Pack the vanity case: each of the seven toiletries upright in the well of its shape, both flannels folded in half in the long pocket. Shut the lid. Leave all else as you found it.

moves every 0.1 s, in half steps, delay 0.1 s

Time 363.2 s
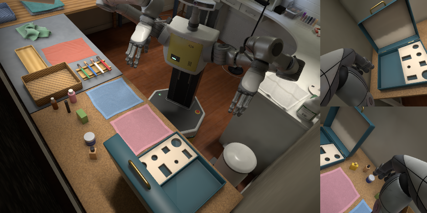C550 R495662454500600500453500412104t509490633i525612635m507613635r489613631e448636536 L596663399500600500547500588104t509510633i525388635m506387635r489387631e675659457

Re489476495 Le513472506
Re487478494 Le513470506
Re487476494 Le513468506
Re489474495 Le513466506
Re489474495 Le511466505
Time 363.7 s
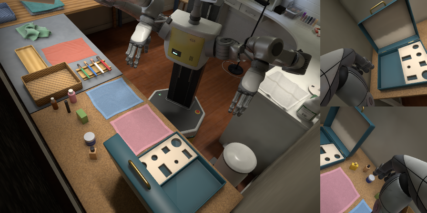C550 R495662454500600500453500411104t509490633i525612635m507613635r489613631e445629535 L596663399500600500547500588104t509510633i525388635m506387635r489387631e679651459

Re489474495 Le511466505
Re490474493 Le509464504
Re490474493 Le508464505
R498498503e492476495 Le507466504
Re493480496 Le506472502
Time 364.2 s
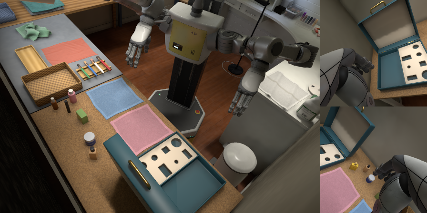C550 R495662454500600500453500411104t509490633i525612635m507613635r489613631e442622535 L596663399500600500547500588104t509510633i525388635m506387635r489387631e683642461

Re494484494 L498496503e503478499
Re496488495 Le501482498
Re498490496 Le501486498
hold
hold
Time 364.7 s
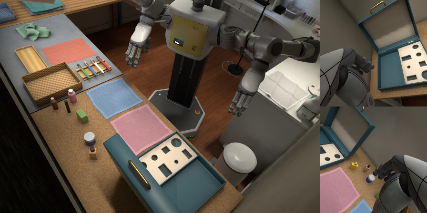C550 R495662454500600500453500411104t509490633i525612635m507613635r489613631e441617534 L596663399500600500547500588104t509510633i525388635m506387635r489387631e684636463

hold
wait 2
L498498503
L492502502500502500500
L482510498499506502500
L470520495498508503500
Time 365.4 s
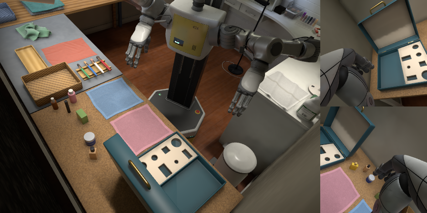C550 R495662454500600500453500411104t509490633i525612635m507613635r489613631e441617534 L595663399500600500547500588104t509510633i525388635m506387635r489387631e684636462

L460530495499510504500e484524470
L451540494498512506500e481536464
L447550494499514509500e481546464
R501498503 L443556496500516512500e481558464
L439562498502516516500e481570464
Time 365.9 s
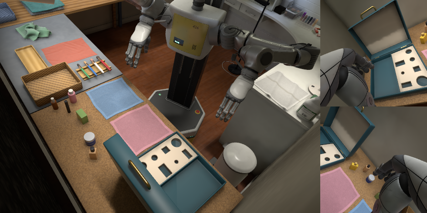C550 R495662454500600500453500412104t509490633i525612635m507613635r489613631e441617534 L585672397496600500555502583104t509510633i525388635m506387635r489387631e681642456

L441568502501516520500e483582467
L445572504502514523500e490596475
Re499496497 L452572507504512524500e492602483
Re503500499 L461572508504510527500e496608492
L471570507503506528500e498616503
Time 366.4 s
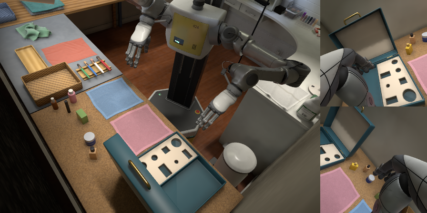C550 R495662454500600500453500412104t509490633i525612635m507613635r489613631e441616534 L570690397479598504565511575104t509510633i525388635m507387635r489387631e677663449

L484566506503502528500e508612517
L497560505503498528500e509608527
Re497508493 L508556503501496527500e512604537
L518552502502492525500e512600544
L526548500502490523500e514586548
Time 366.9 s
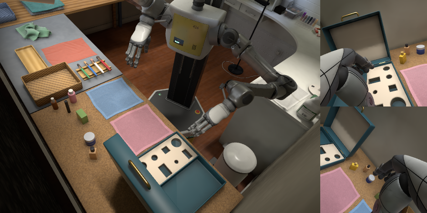C550 R495662454500600500453500411104t509490633i525612635m507613635r489613631e441616534 L566705397458590507562523575104t509510633i525388635m506387635r489387631e680690454

L530540498501490517500e513574546
L532534499500490514500e510558543
L528528501500490512500e509546537
L523520501499492509500e507534529
L516512501499496504500e502522518
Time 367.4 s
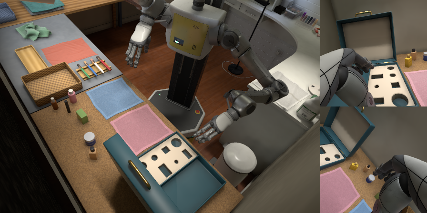C550 R495662454500600500453500411104t509490633i525612635m507613635r489613631e441617534 L572716397442582503551533580104t509510633i525388635m506387635r489387631e684707467

Le500510507
hold
hold
hold
hold
L498494506
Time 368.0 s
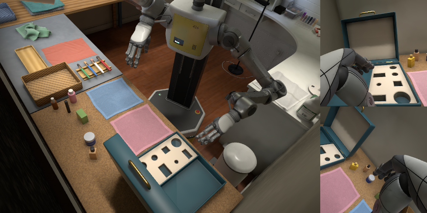C550 R495662454500600500453500411104t509490633i525612635m507613635r489613631e441617534 L575718396440580502548534581104t509510633i525388635m506387635r489387631e685710469

hold
hold
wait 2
Rr500493501
Rr499465497
Ri501500500r500436470
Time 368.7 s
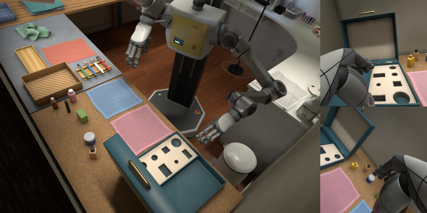C550 R495662454500600500453500411104t509490633i525612635m507613635r489608632e441617534 L575718397440580502548534581104t509510633i525388635m506387635r489387631e685710469

Rr500442450
Rr503471447
hold
Rr500501489
Rr500500497
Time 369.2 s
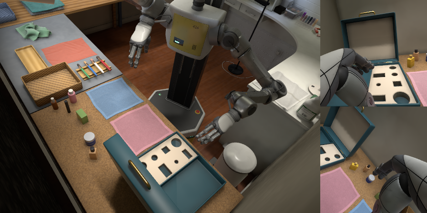C550 R495662454500600500453500412104t509490633i526612635m507613635r489543573e441617534 L575718397440580502548534581104t509510633i525388635m506387635r489387631e685710469

hold
R503500507501502496500
R508502510500504488500
R516504515502508479500e493506507
R523506523504514469500e491504513
R532504528505518460500e487506516
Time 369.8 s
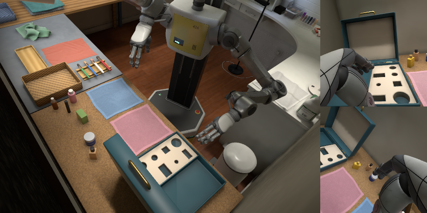C550 R498662456508600501451504413104t509490633i526612635m507613635r489543572e440618535 L575718397440580502548534581104t509510633i525388635m506387635r489387631e685710469

R539500532507524449500e482510520
R545494537511530440500e480512523
R550488537516536432500e478516526
R551476538520544425500e477516531
R551462538528552418500e477518535
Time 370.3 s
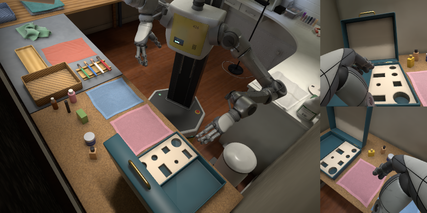C550 R510662463551586501441536428104t509490633i526612635m507613635r489543572e436619541 L575718397440580502548534581104t509510633i525388635m506387635r489387631e685710469

R549448535535558410500e475520538
R542434527544564404500e473522542
R530418517552570398500e474524543
R519406503561574392500e475528541
R507400486568574385500e474534536
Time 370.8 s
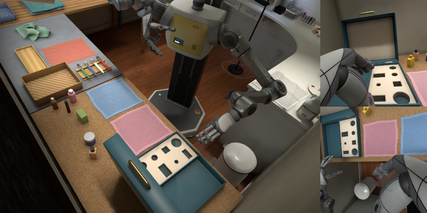C550 R524645469593528478467592478104t509490633i526612635m507613635r489543572e430623551 L575718397440580502548534581104t509510633i525388635m506387635r489387631e685710469

R493396464575574375500e476540525
R475406443577574371500e476552511
R460428426578568374500e479558496
R447456420573562381500
R437490421572560387500
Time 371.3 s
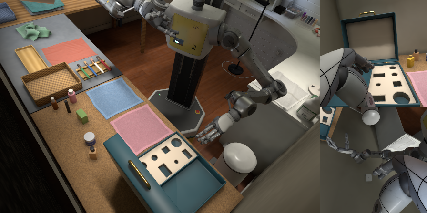C550 R519619456556475421569567527104t509490633i526612635m506613635r489543572e425632556 L575718397440580502548534581104t509510633i525388635m506387635r489387631e685710469

R430522425573558392500
R426552435574556398500
R424580445575556403500e489578476
R425606461576556409500e493578478
R429624477575554418500e494576484
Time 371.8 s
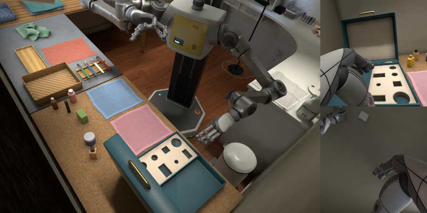C550 R499628436498515401596472493104t509490633i526612635m506613635r489543572e422647551 L575718397440580502548534581104t509510633i525388635m506387635r489387631e685710469

R432634494574556424500e495568489
R434636509572556435500e499562490
R436630520566556443500e497560493
R439620532561556451500e501554496
R440610537557554461500e501550498
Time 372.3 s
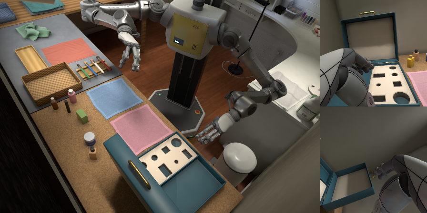C550 R482664436487577437547449428104t509490633i526612635m506613635r489543572e420664550 L575718397440580502548534581104t509510633i525388635m506387635r489387631e685710469

R442596541551552469500e502542497
R445582543545548475500e503536495
R450570544539544480500e503536499
R456556541534538484500e503528499
R465546539529532488500e503526499
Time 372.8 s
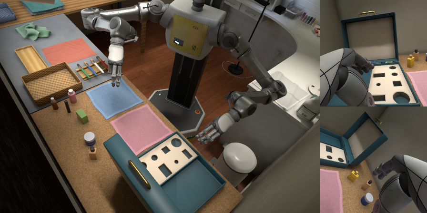C550 R469687446494597476501476403104t509490633i526612635m506613635r489543572e421674550 L575718397440580502548534581104t509510633i525388635m506387635r489387631e685710469

R473538535524526492500e503520495
R478524526518520495500e503512495
R485516519514514497500e502510497
R492508512
hold
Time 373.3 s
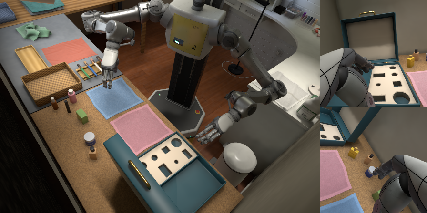C550 R461698455500600499476499403104t509490633i526612635m506613635r489543572e421679551 L575718397440580502548534581104t509510633i525388635m506387635r489387631e685710469

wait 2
R499498502
hold
R499496504
R499496504
hold
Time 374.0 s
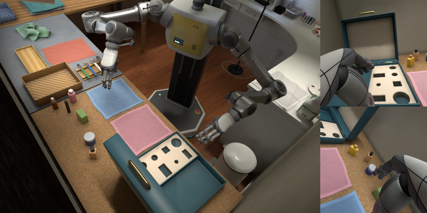C550 R461698456500600500475500403104t509490633i526612635m506613635r489543572e421679551 L575718397440580502548534581104t509510633i525388635m506387635r489387631e685710469

hold
B501501500
B508505500
B520513500
B533521500
B543527500
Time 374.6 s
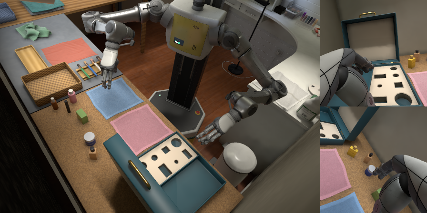C550 R461697453500600499475499403104t509490633i526612635m506613635r489543572e421679547 L575717394440580501548535581104t509510633i525388635m507387635r489387631e685710465

B550531500
B554534500
B552533500
B548530500
B540525500
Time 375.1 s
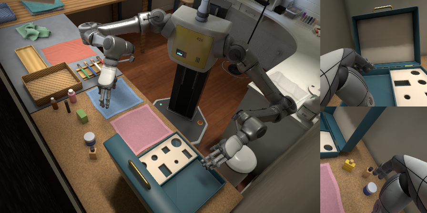C550 R463698425500600500475500403104t509490633i526612635m506613635r489543572e424679518 L577718366440580502548534581104t509510633i525388635m506387635r489387631e687710436

R497496508 B529519500
B516510500
hold
hold
hold
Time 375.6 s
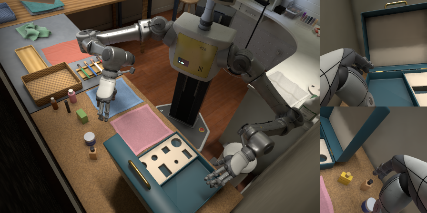C550 R465698407500600500475500403104t509490633i526612635m506613635r489543572e425679503 L579718348440580502548534581104t509510633i525388635m506387635r489387631e689710421

hold
hold
hold
hold
hold
